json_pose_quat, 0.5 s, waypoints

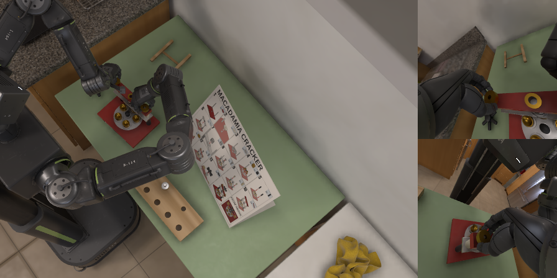R 429 -63 169, 0 1 -100, -86 51 1, 22, tips 12 19 105, 20 54 105, 4 54 105, -9 36 47, -18 35 43. L 418 80 175, 1 -1 -100, -77 -64 0, 22, tips 12 -21 104, 20 -56 105, 5 -55 105, -8 -35 47, -18 -35 42. Base. Camera 155 -612 1550, 25 21 -94, 74 -67 4
{"right": {"position": [0.429, -0.063, 0.169], "rotation": [0.000, 0.497, -0.868, -0.003], "gripper": 0.022, "thumb": [0.012, 0.019, 0.105], "index": [0.020, 0.054, 0.105], "middle": [0.004, 0.054, 0.105], "ring": [-0.009, 0.036, 0.047], "little": [-0.018, 0.035, 0.043]}, "left": {"position": [0.418, 0.080, 0.175], "rotation": [0.002, 0.906, -0.424, 0.004], "gripper": 0.022, "thumb": [0.012, -0.021, 0.104], "index": [0.020, -0.056, 0.105], "middle": [0.005, -0.055, 0.105], "ring": [-0.008, -0.035, 0.047], "little": [-0.018, -0.035, 0.042]}, "base": [0.000, 0.000, 0.000]}

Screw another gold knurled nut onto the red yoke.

{"right": {"position": [0.429, -0.064, 0.169], "gripper": 0.007, "thumb": [0.015, 0.036, 0.101], "index": [0.019, 0.045, 0.103], "middle": [0.005, 0.047, 0.102]}, "left": {"position": [0.418, 0.080, 0.170], "gripper": 0.007, "thumb": [0.014, -0.035, 0.101], "index": [0.019, -0.048, 0.103], "middle": [0.005, -0.049, 0.103], "ring": [-0.009, -0.036, 0.047], "little": [-0.018, -0.035, 0.043]}}
